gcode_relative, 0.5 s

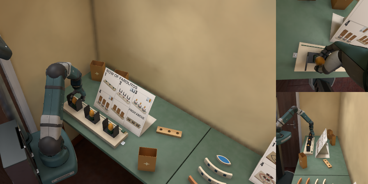R 303 467 94, -59 12 -80, 78 -15 -60, 35, tips 15 22 124, 24 72 125, 7 72 125. Base. Camera 42 -846 1451, 35 61 -70, 88 -48 2

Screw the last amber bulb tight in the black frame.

G91 G1 X-1.6 Y2.0 Z-0.1 A0.0 B0.0 C58.3 S35.9
